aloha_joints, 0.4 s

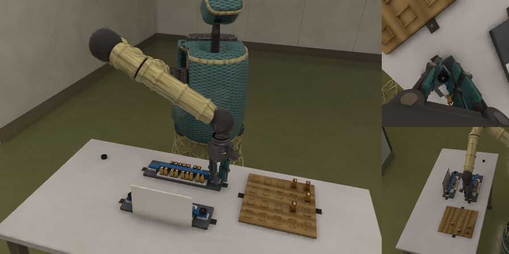R joints 129 26 53 117 116 61 51, 617 -24 932, 0 1 -100, 37 -93 -1, 25. Torso joints 542. Base. Camera 1622 -180 1703, -87 4 -49, 4 100 2
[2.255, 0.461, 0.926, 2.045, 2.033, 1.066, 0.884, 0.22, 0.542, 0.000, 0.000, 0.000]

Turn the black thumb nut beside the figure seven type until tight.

[2.265, 0.456, 0.914, 2.044, 2.044, 1.059, 0.961, 0.13, 0.542, 0.000, 0.000, 0.000]
